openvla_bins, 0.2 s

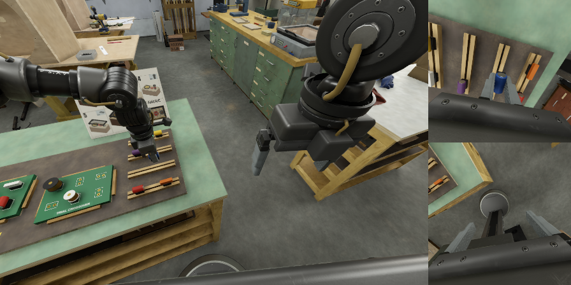R 136 42 287, 0 67 75, 100 -5 5, 110. L -227 53 602, 0 66 75, 37 69 -61, 20. Base. Camera 585, 0 -67 -75

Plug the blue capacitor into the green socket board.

128 128 128 128 128 128 255 97 136 115 128 128 128 0 128 128 128
